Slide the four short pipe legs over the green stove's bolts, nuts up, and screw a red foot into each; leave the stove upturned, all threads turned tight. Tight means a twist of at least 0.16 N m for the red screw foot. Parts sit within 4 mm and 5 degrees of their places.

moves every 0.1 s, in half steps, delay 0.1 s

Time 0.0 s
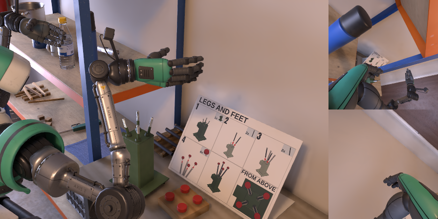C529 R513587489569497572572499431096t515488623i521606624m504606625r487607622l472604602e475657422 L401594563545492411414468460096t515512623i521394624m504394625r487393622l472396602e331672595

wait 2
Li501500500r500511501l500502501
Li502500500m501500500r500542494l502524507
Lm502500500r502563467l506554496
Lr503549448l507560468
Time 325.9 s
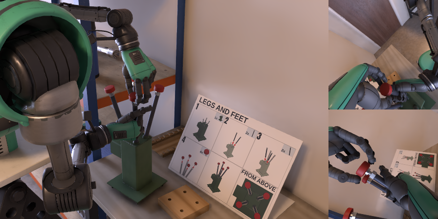C529 R482640512534478591594510467000t564597578i522544557m505545554r488544554l471542565e452625400 L481620496497598522427483566033t515477624i524429625m506429624r490460560l478460554e386567531

L499498497503386475500t500501500m500499500l500500503
L500498500504384474500m500499500r500500502
Rl500500498 L501496498507382473500t500497501i500502501m500502501r500500502l500501502
L501498498506382474500t500496501i500504501m500503501
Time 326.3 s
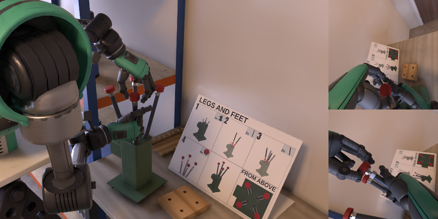C529 R482640512534478591594510467000t564597578i522544557m505545554r488544554l471542564e452625400 L480620496496598520400495505035t515478624i524428625m506428624r490460564l478461558e384575530

L501496498505392476500t500495500i500505500m500504500
L496496499504436484500t501494498i499503499m500502499
Rl500500498 L494498500503490497500t502483496i499506498m500505498r500500498l501499499
L495498502502552512500t503476492i499510497m500509496r500500497l501499497
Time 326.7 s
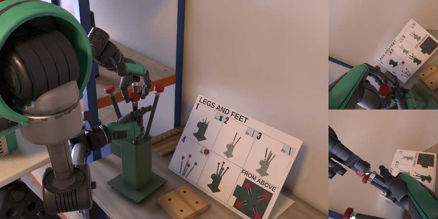C529 R482640512534478591594510467000t564597578i522544557m505545554r488544554l471542563e452625400 L480620496498598520420510441027t514475624i524433625m506432625r490460566l478461559e392583524

L497498503498592521500t504469488i498514495m499513495r500500497
L497498501497612525500r500500497l501500498e443452535
L497498501495616524500t502471489i498516495m500513495r500500497l500500498
L499498502495616522500t501473490i498515496m500512496r500500497l500500498
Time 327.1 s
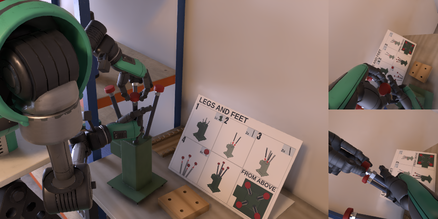C529 R482640512534478591594510467000t564597578i522544557m505545554r488544554l471542562e452626400 L480620496496598521400497498023t516471624i523433625m505434624r490460562l479460556e383575530

L499498502495614522500t500477492i498513497m500510497r500500497l500500498
L499498502495614522500t499480494i499510498m500508498r500499497l500499498
L499498502495616524500t498484495i499508498m501506498l500499498
L499498502495618524500t498488497i499506498m501504499r500499498l500499498
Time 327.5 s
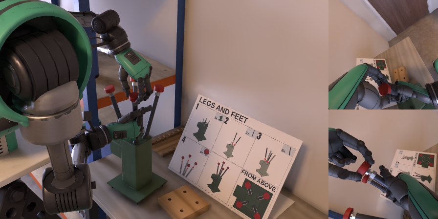C529 R482640512534478591594510467000t564597578i522544557m505545554r488544554l471542562e452625400 L480620496497598522430483569024t516472624i524433625m506433624r490459558l479460553e388571530

L500500500496618526500t498492498i499505499m500503499
L500500500496618526500r499499499l500499499
L500498500497618525500t499493498m500503499
L498498499497618525500t500497500i500502500m500501500r500500501e599476441
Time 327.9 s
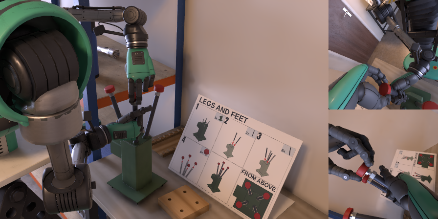C529 R482640512535478591594510467000t564597578i522544557m505545554r488544554l471542562e452625400 L480620496498598521504479598025t515473624i524433625m506433624r490458557l478459551e406569522

L498500499497610525500t500501500i500499500m501500500r501501501l500501501e589466439
L498498499498572516500t500501500m500499500
L498498499499532508500t500501500i500498500m500498500
Lt500502500i500497500m500497500
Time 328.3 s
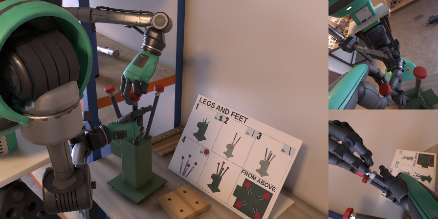C529 R482640512535478591594510467000t564597578i522544557m505545554r488544554l471542562e452625401 L480620496498598520562486577028t516475624i524431626m506431625r491459558l478459552e418565514

Lt500502500m500497500
Li500499500m500499500
L500498500502476494500t500502500r500501502l501500502
L500500500503432486500r499500504l500500502
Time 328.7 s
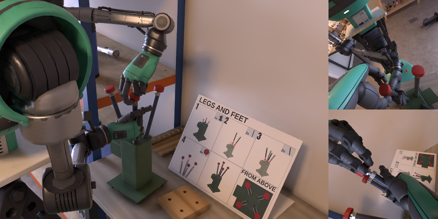C529 R482640512535478591594510467000t564597578i522544557m505545554r488544554l471542562e452625400 L480620496497598520563486576033t516476624i524429626m506429625r491459558l478459552e419565514

L497500501505396478500m500500501r499500503l501501505e417510561
L495500502503382475500i500499500m500499501r500500502l500500503
L496498500502380473500t499501500r500500502l500500503
L496498499502382473500r500500502l500500502
